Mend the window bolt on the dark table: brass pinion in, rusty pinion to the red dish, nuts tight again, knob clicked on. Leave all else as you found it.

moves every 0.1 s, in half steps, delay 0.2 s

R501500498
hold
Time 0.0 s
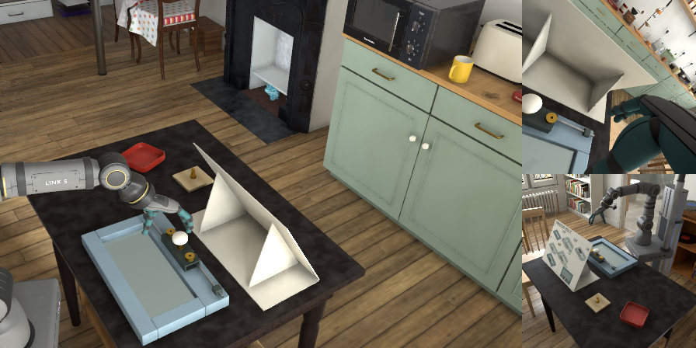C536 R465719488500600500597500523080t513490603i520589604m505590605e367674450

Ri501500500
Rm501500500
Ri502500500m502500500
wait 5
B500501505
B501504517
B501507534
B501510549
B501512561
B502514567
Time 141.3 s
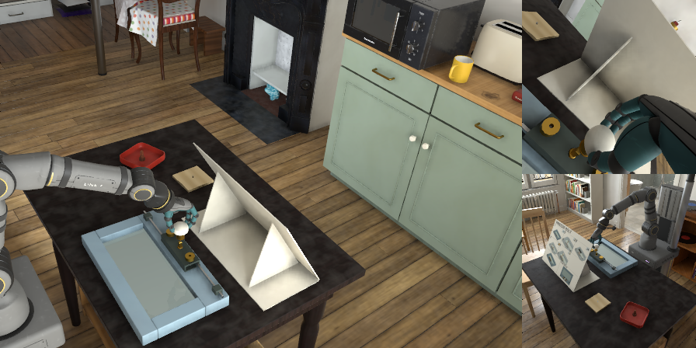C536 R469746519501600498583501556031t513518604i520561605m505562605e380676474

R501520499
R501518499
R500512500
hold
hold
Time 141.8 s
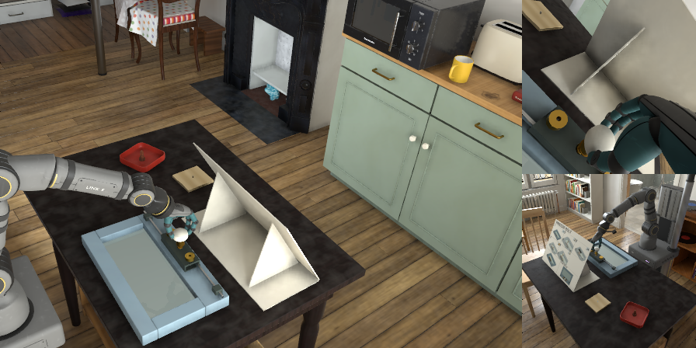C536 R469751519501600496583501556031t514518604i520561605m505562605e381676474

hold
R501506499
R501514499
R501518499
R500516500
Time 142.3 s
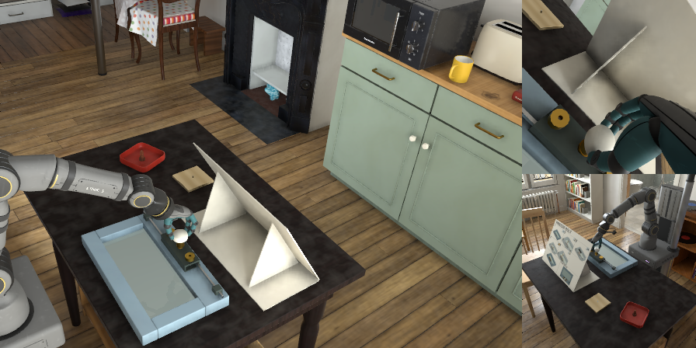C536 R468753519501600496583501556031t514518604i520561605m505562605e381676475

R500514500
R501518499
R501522499
R501524499
R501524499
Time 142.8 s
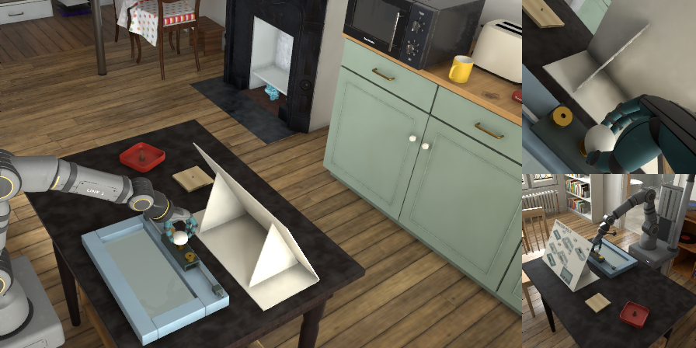C536 R468754519502600497583500556031t514517604i520561605m505561605e382676475

R501520499
R501514499
R501506499
R501500499
R501496499
R501494499
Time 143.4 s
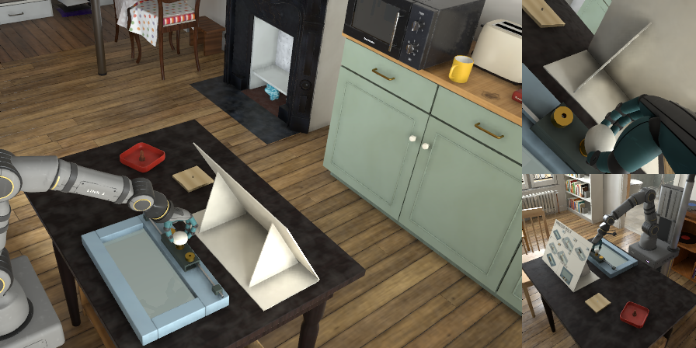C536 R468754520502600496583501556031t514517604i520561605m505562605e382676475

R501492499
R501490499
R501492499
hold
hold
R501496499t501516496i499492498m500492497
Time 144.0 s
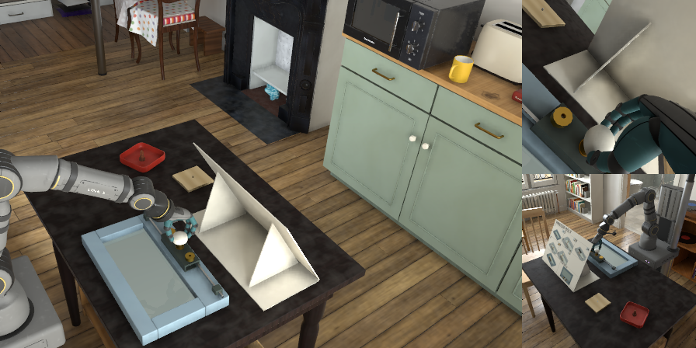C536 R468754520501600496582501557031t514517604i520561605m505561605e382676475

R501500499t500501500i500500501m500500501
R501500499500498500500t500499500i500501500m500501500
R501496499t500499500i500501500m500502500
R501474499t500499499i500502499m500502499
R497450497t500498500i500503500m500503500
R486432488500502500500t499492500i500508500m500508500
R474428475t499488500i499512500m500512500
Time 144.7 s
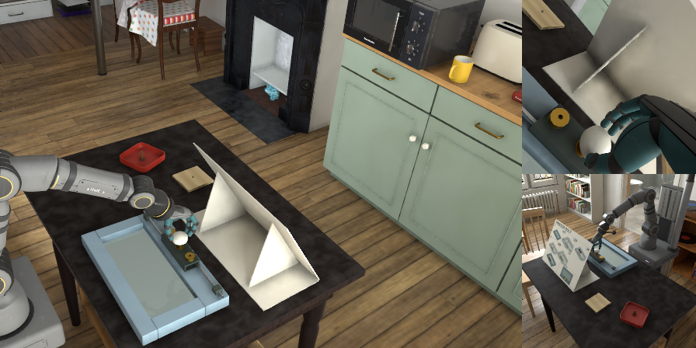C536 R469750519501600496582501557037t515514604i521564605m505564605e380676474

R454438453501502501500t499490500i499509500m500509500
R438450435504500502500
R428458425t499498500
R427462426503500503500m501501500
R435468432501502504500
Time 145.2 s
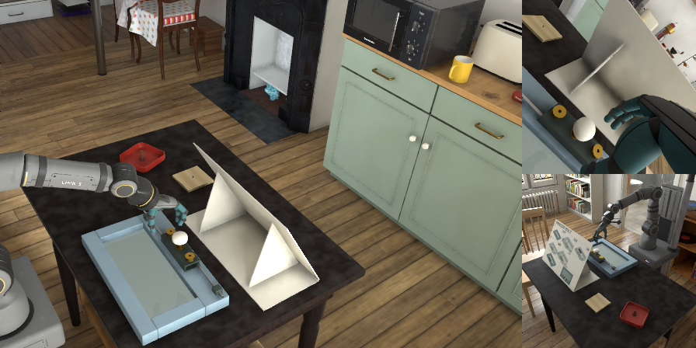C536 R457736509502600498582499557059t513503604i520575605m505575605e365674466

R447474445503500503500
R467484468
R486494485500500503500
hold
hold
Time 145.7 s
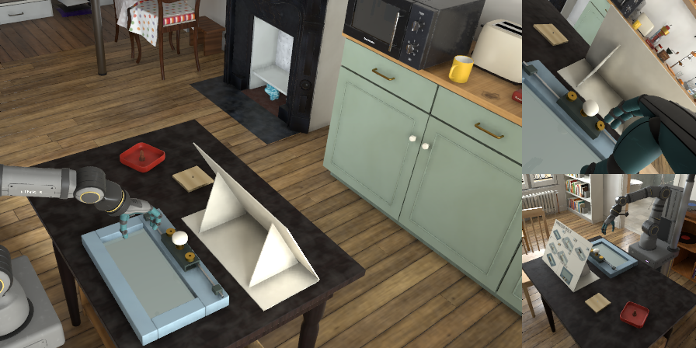C536 R446730498501600500583499556060t513503604i520575605m506576605e351676459

hold
hold
hold
hold
hold
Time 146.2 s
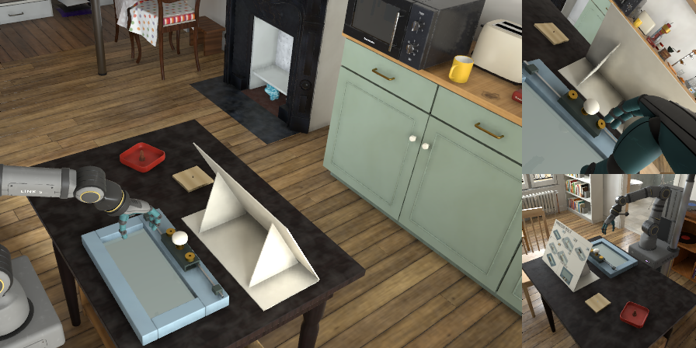C536 R446731498500600500583500556060t513503604i520575605m506576605e352676460

hold
hold
hold
hold
hold
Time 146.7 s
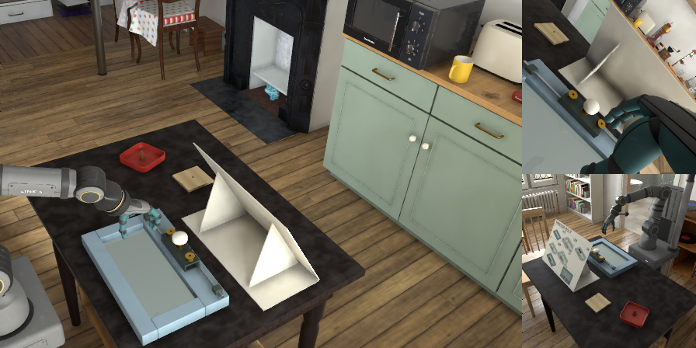C536 R446731498500600500583500556060t513503604i520575605m506576605e352676460

done
